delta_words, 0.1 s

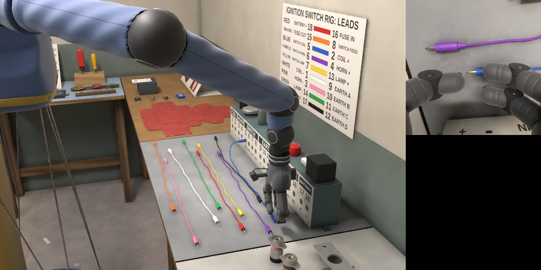R 204 710 1103, 0 100 -1, -8 1 100, 19, tips 0 -21 159, 15 20 160, -15 20 160. Base. Camera 737, -1 37 93, 100 2 0

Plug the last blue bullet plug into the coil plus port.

R left 2 up 3 away 8 cw 20 open 1t500500500i500501500m500500500 B500500500
